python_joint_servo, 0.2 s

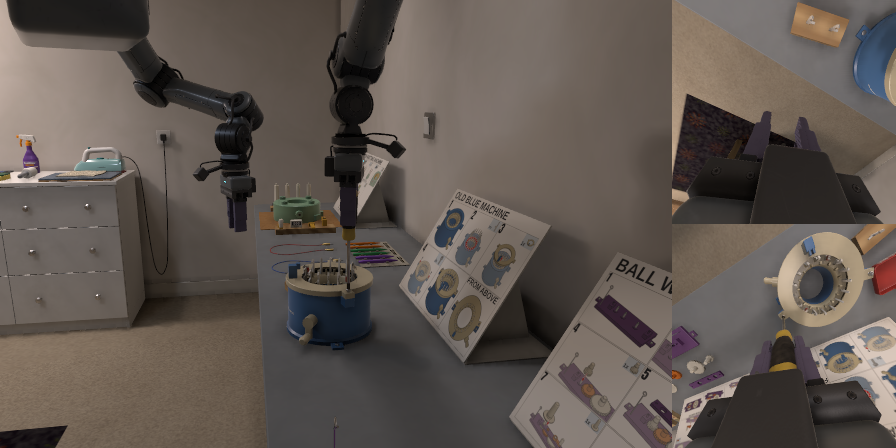R joints 86 27 -117 101 -63 -9 19, 421 -136 268, -1 0 -100, 58 81 -1, 30. L joints 35 47 -72 110 -77 -41 142, 311 214 191, 0 -1 -100, 0 -100 1, 36. Torso joints 744. Base. Camera -47 -936 473, 47 85 -23, 88 -48 1
right.servo_j([1.495, 0.473, -2.041, 1.771, -1.092, -0.154, 0.323])
right.gripper.move(0.030)
left.servo_j([0.617, 0.826, -1.248, 1.925, -1.335, -0.709, 2.472])
left.gripper.move(0.036)
torso.move(0.744)
base.move(0.000, 0.000, 0.000)

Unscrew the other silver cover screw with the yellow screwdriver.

right.servo_j([1.536, 0.464, -2.109, 1.789, -1.029, -0.140, -0.130])
right.gripper.move(0.000)
left.servo_j([0.617, 0.827, -1.248, 1.925, -1.335, -0.710, 2.472])
